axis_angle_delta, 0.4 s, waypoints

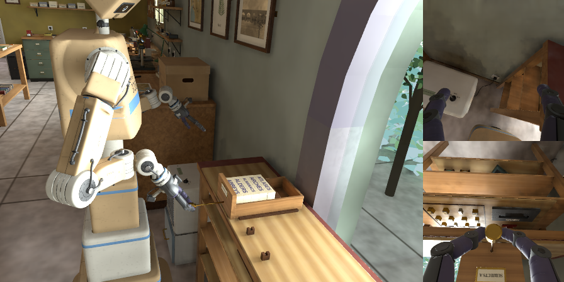R 259 -253 34, 62 0 -78, 1 100 0, 18, tips 0 -18 145, 0 17 146. L 412 301 102, 64 0 -77, 30 -92 25, 126, tips 0 74 146, 0 -74 147. Base. Camera 46 -1110 667, 28 87 -40, 96 -29 5

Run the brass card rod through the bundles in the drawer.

right position: 4.8 0.0 0.1; rotation: 0.84 -0.27 0.47 0.1; gripper: 0.4; thumb: 0.0 2.0 -0.9; index: 0.0 -3.0 -1.4
left position: 0.0 0.0 0.0; thumb: 0.0 0.0 0.0; index: 0.0 0.0 0.0
base: 0.0 0.0 0.0
